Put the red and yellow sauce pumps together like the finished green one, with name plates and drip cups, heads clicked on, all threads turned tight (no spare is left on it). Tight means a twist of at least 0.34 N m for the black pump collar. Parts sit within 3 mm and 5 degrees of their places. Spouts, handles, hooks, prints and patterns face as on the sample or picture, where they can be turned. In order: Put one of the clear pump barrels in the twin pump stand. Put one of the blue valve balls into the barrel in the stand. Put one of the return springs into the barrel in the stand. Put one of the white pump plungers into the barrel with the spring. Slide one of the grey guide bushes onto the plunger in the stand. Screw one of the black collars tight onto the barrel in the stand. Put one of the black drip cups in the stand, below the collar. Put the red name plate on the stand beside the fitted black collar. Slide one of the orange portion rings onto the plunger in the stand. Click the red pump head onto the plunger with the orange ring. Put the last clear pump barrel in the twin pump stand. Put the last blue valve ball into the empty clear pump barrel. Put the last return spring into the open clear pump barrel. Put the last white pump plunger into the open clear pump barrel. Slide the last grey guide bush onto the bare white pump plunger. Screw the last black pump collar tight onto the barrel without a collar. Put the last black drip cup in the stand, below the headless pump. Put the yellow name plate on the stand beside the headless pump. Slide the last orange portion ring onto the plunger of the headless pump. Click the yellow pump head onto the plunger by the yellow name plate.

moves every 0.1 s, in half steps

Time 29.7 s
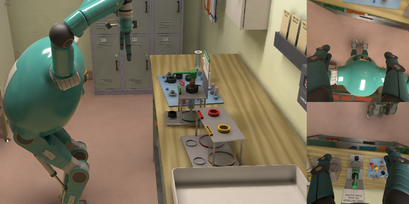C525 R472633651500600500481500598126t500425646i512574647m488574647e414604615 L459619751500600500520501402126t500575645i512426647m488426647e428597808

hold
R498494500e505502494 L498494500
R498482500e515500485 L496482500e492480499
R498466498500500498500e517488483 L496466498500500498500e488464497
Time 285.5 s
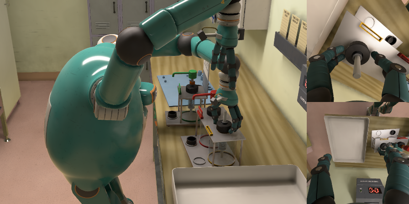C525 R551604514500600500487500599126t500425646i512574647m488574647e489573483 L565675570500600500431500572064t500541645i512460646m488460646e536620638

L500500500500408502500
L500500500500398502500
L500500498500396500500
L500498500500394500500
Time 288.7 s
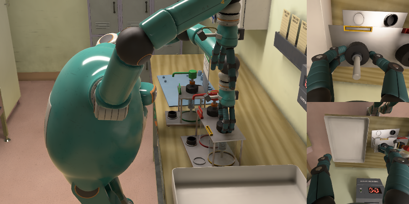C525 R551604514500600500487500599126t500425646i512574647m488574647e489573483 L565675569500600500486500599050t500534645i512466647m488467647e532603635

Lt500496500i500499500m500501500
Lt500495499i500504499m500504499
Lt500483496i500514497m500513497
Lt500472491i500524494m500523494
Lt500469489i500526493m500526493
L500500500500504500500t500469488i500527493m500526493
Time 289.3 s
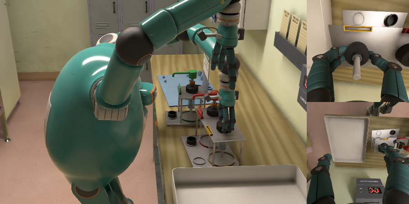C525 R551604514500600500487500599126t500425646i512574647m488574647e489573483 L565675570500600500486500599045t500531645i512467646m488469646e532604635

L500500500500522500500i500527492
L500500500500546500500t500469488
L500500500500574500500
L500500500500594500500
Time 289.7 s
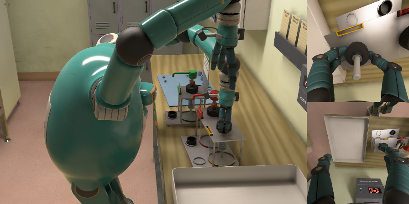C525 R551604514500600500487500599126t500425646i512574647m488574647e489573483 L565676569500600500528500596045t500531645i512468646m488469646e533605636

L500500500500604498500
L498500500500606498500
L498500502500604498500
L498500502500604498500
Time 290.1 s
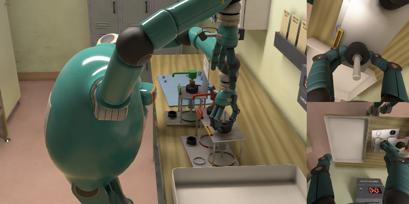C525 R552604514500600500487500599126t500425646i512574647m488574647e489573483 L566676569500600499587500548045t500531645i512468646m488469646e534609637

L498500502500606500500
L498500502502606498500
L498500502502606498500
L498500504500604498500
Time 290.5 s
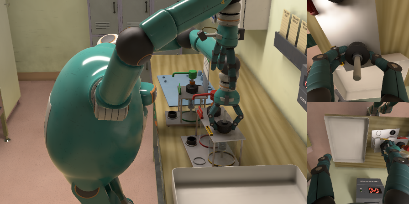C525 R551604514500600500487500599126t500425646i512574647m488574647e489573483 L565676569500600500596500472045t500531645i512468646m488469646e535612637

L498500504500604498500
L498500504500606498500
L500500506500606498500
L500500506500604498500
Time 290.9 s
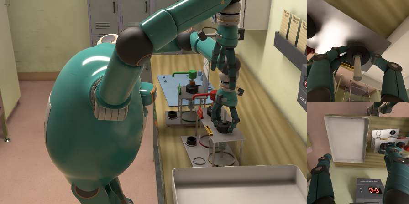C525 R551604514500600500487500599126t500425646i512574647m488574647e489573483 L565676569499600499556500417045t500531645i512469646m488470646e535614638

L500500506500604496500
L500500504500606496500t500467487i500525493
L502500504500606498500
L502500504500604498500
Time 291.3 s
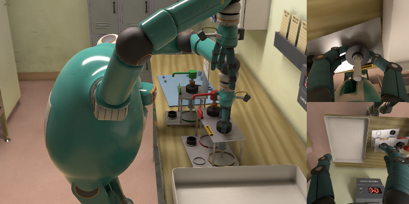C525 R551604514500600500487500599126t500425646i512574647m488574647e489573483 L565676569500600500472500404045t500532645i512469646m488470646e535616637

L502500504500604498500
L502500504500606498500
L502500504498606498500
L502500504498604498500
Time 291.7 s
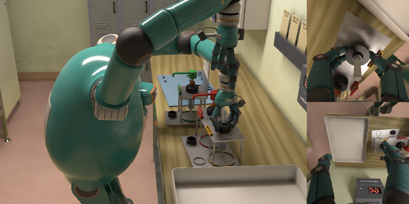C525 R551604514500600500487500599126t500425646i512574647m488574647e489573483 L565676569500600500412500452045t500532645i512469646m488470646e536618638

L502500504500604498500
L504500504500604498500
L504500504500604500500
L502500502500606500500
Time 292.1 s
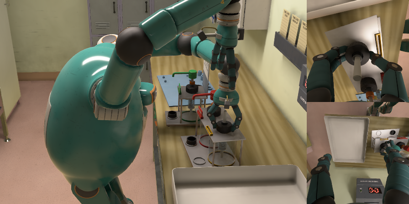C525 R551604514500600500487500599126t500425646i512574647m488574647e489573483 L565676569500600500404500528045t500531645i512468646m488470646e536620638

L502500502500606498500
L502500502500600498500
L502500502500580498500
L502500502500554498500t500475492i500520495m500519495
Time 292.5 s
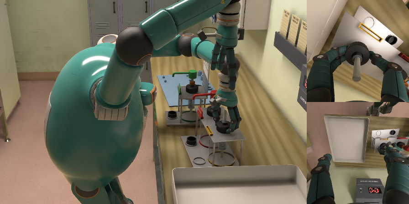C525 R551604514500600500487500599126t500425646i512574647m488574647e489573483 L565676569500600500442500581045t500531645i512468646m488470646e536621638

L502500502500528500500t500491498i500507499m500507499
Lt500501500i500499500m500499500
Lt500502500i500498500m500498500
Lt500503500i500497500m500497500
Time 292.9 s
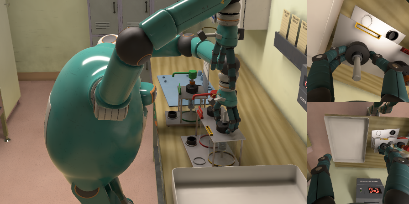C525 R551604514500600500487500599126t500425646i512574647m488574647e489573483 L565676569500600500448500585050t500534645i512466647m488467647e536621638

Lt500504500i500496500m500496500
Lt500508500i500493500m500493500
Lt500506500i500495500
Li500497500
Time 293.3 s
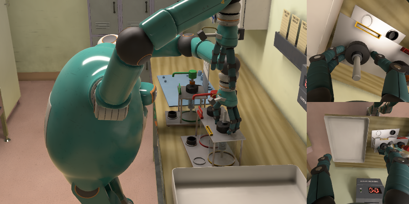C525 R551604514500600500487500599126t500425646i512574647m488574647e489573483 L565676570500600500448500585062t500540645i512460647m488461647e536621638

hold
L500500500500498500500
L500500500500482500500
L500500500500460500500
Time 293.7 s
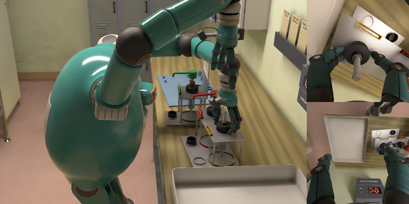C525 R551604514500600500487500599126t500425646i512574647m488574647e489573483 L565676570500600500440500580063t500541645i512460647m488460647e536621638

L500498500500432500500
L500500500500410502500
L500500498500398502500
L500500498500396502500
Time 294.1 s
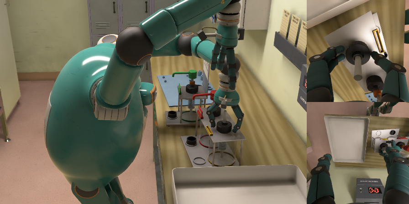C525 R551604514500600500487500599126t500425646i512574647m488574647e489573483 L565676569500600500403500525063t500541645i512460647m488460647e536620638

L500500500500394500500
L500500500500394500500
L500500500500396502500
L500500500498396502500e498486500
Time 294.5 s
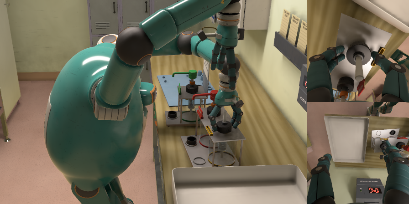C525 R551604514500600500487500599126t500425646i512574647m488574647e489573483 L565676569500600500414500449063t500541645i512460647m488460647e536619638

L500500500500396502500
L500498500500396502500
L498502500500394502500
L500500500500394500500
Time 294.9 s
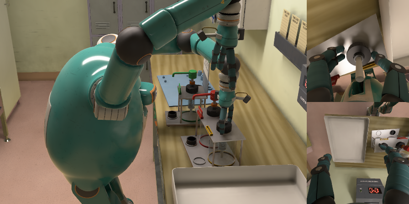C525 R551604514500600500487500599126t500425646i512574647m488574647e489573483 L565676570500600500476500403063t500541645i512460647m488460647e535616638

L500500500500396500500
L500500500500396502500
L500500500500396502500
L500500500500396502500
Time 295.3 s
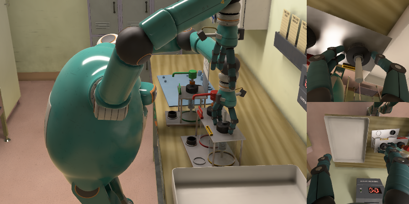C525 R551604514500600500487500599126t500425646i512574647m488574647e489573483 L565676569500600500551500414063t500541645i512460647m488460647e535614638

L500500500500394502500
L500500500500394500500
L500500500500396500500
L500500500500396502500
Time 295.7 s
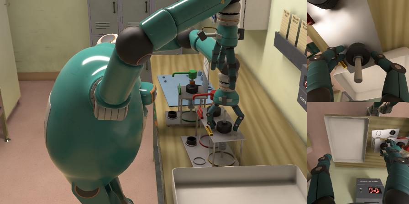C525 R551604514500600500487500599126t500425646i512574647m488574647e489573483 L565676569500600500597500475063t500541645i512460647m488460647e535612638

L500500500500394502500
L500500500500396502500
L500498500500396502500
L500500500500398502500t500496500i500504500m500504500
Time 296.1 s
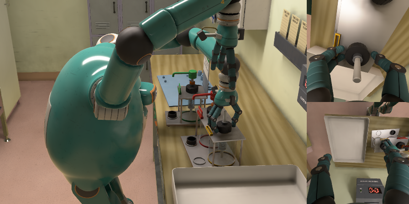C525 R551604514500600500487500599126t500425646i512574647m488574647e489573483 L565676569500600500586500550063t500541645i512460647m488460647e534610637

L500500500500416500500t500495500i500505500m500505500
L500500500500438500500i500505500m500505500
L500500500500466500500t500495500i500505500m500505500
Lt500495500i500505500m500505500
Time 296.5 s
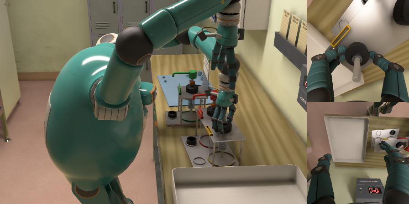C525 R551604514500600500487500599126t500425646i512574647m488574647e489573483 L565676569500600500561500579052t500535645i512466647m488465647e533608636

Li500505500m500505500
Lt500496500i500505500m500500499
Lt500495499i500504499m500504499
Lt500483496i500513497m500514497
Lt500472490i500522494m500524494
Lt500468488i500525493m500526493
L500500500500504500500i500526492m500527492
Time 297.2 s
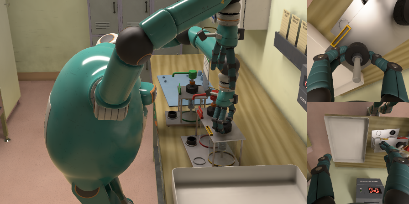C525 R551604514500600500487500599126t500425646i512574647m488574647e489573483 L565676569500600500562500579045t500531645i512469646m488468646e533608636

L500498500500522500500t500468488
L500498500500546500500
L500500500500576500500
L500500500500596498500
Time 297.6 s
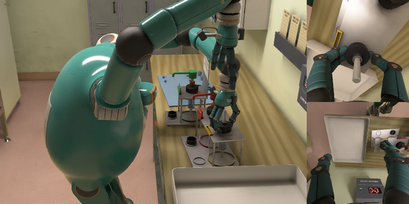C525 R551604514500600500487500599126t500425646i512574647m488574647e489573483 L565676569500600500584500554045t500531645i512469646m488468646e534609637

L500500500500606498500
L500500500500608498500
L498500502500608498500
L498500502500608498500
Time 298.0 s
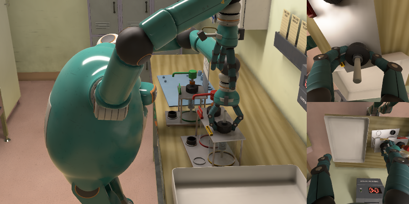C525 R551604514500600500487500599126t500425646i512574647m488574647e489573483 L565676569500600499595500468045t500531645i512470646m488468646e535612637

L498500502500608498500
L498498502500608498500
L498500502500606498500
L500500502500606498500
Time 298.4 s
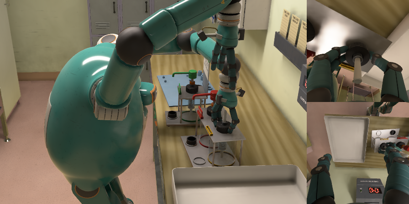C525 R551604514500600500487500599126t500425646i512574647m488574647e489573483 L565677569499600499543500410045t500532645i512470646m488469646e535615638

L498500504500608498500
L498500504500608496500
L500500504500608496500
L500500504500606498500
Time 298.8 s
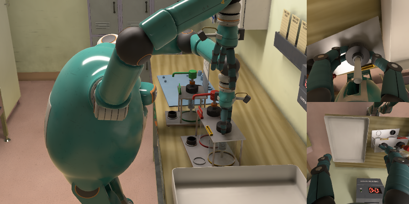C525 R551604514500600500487500599126t500425646i512574647m488574647e489573483 L565677569500600500465500406045t500532645i512470646m488469646e535617638

L500500504500598500500
L500498506500586500500
L500498506500572498500
L500500506500560498500t500467487i500524493m500525493
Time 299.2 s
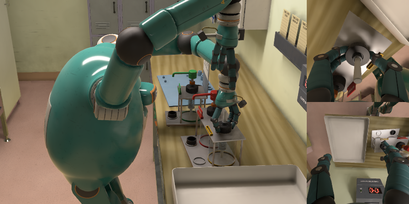C525 R551605514500600500487500599126t500425646i512574647m488574647e489573483 L565677569500600500418500443045t500532645i512470646m488469646e536618638

L502498506500554500500
L502498506500552500500
L502500506500550498500
L502498506500550498500
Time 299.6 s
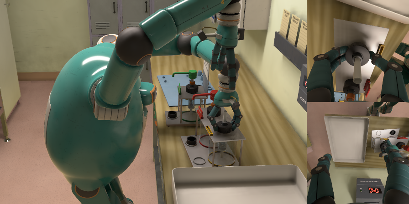C525 R551604514500600500487500599126t500425646i512574647m488574647e489573483 L565677569500600500402500479045t500532645i512470646m488469646e536619638

L502498506500552500500
L502500506500550500500
L502500506500538500500
L500500502500488500500
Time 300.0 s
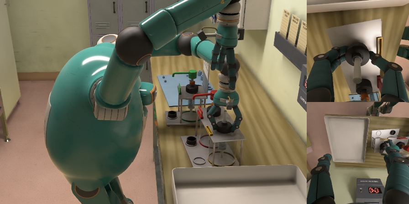C525 R551604514500600500487500599126t500425646i512574647m488574647e489573483 L565677569500600499400500505045t500532645i512470646m488469646e536620638

hold
hold
hold
hold
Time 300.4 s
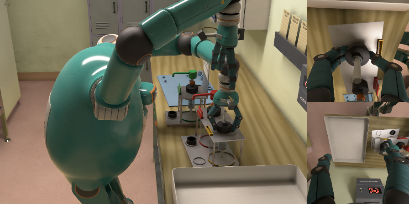C525 R551604514500600500487500599126t500425646i512574647m488574647e489573483 L565677569500600499400500497045t500531645i512470646m488468646e536620638

L500500502500518500500
L500500502500534500500
L500500502500526500500
hold
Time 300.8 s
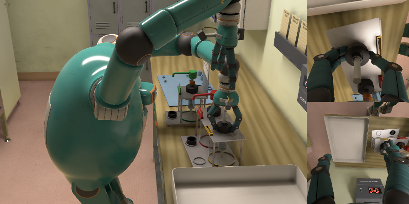C525 R551604514500600500487500599126t500425646i512574647m488574647e489573483 L565677569500600499401500512045t500531645i512470646m488469646e536620638

hold
L500500500500500500500
hold
hold
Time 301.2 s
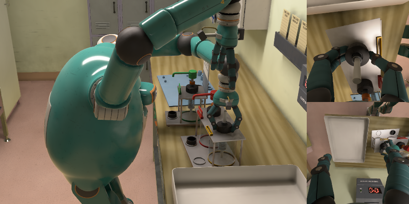C525 R551604514500600500487500599126t500425646i512574647m488574647e489573483 L565677569500600499400500510045t500531645i512470646m488469646e536620638

hold
hold
L500500502500500500500
L500500502500498500500t500475492i500519495m500519496
Lt500491498i500507499m500507499
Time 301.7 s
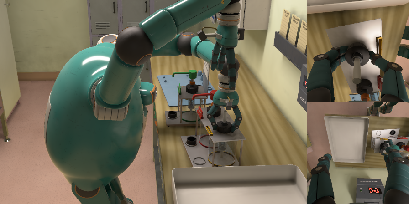C525 R551604514500600500487500599126t500425646i512574647m488574647e489573483 L565677569500600499400500507045t500531645i512470646m488468646e536620638

Lt500501500i500499500m500499500
Lt500502500i500498500m500498500
Lt500503500i500497500m500497500
Lt500504500i500496500m500496500
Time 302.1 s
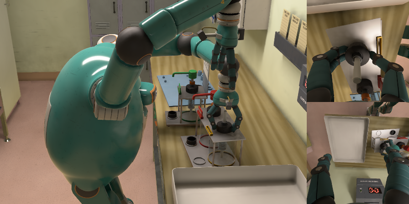C525 R551604514500600500487500599126t500425646i512574647m488574647e489573483 L565677569500600499400500508051t500535645i512467647m488466646e536620638

L500500500t500506500i500493500m500494500
Li500495500m500496500
hold
hold
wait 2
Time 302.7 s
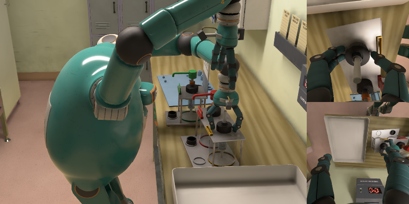C525 R551604514500600500487500599126t500425646i512574647m488574647e489573483 L565677569500600499400500509061t500540645i512462647m488461646e536620638

L500480500
L500458500
L500430500
L500414500500498500500
